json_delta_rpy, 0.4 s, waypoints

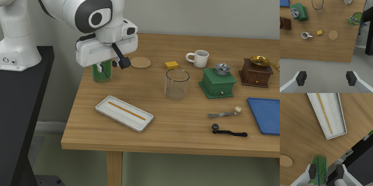R 436 -2 130, -3 6 -100, -87 -49 -1, 40. L 616 259 405, 6 -7 -100, -99 9 -6, 80. Camera 434 -716 581, 12 78 -62, 99 -12 5

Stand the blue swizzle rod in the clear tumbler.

{"right": {"position": {"x": -50.9, "y": 92.4, "z": 30.3}, "rotation": {"roll": -6.9, "pitch": -17.7, "yaw": -15.3}}, "left": {"position": {"x": 0.1, "y": 0.0, "z": -0.1}}}
